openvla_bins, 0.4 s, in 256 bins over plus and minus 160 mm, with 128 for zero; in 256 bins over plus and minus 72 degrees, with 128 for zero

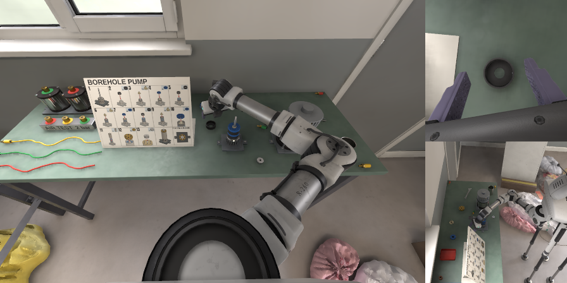R -5 -130 766, -16 18 97, 94 -26 21, 68. Base. Camera 597, 0 -63 -78

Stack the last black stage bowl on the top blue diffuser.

126 130 134 128 126 126 157 128 128 128
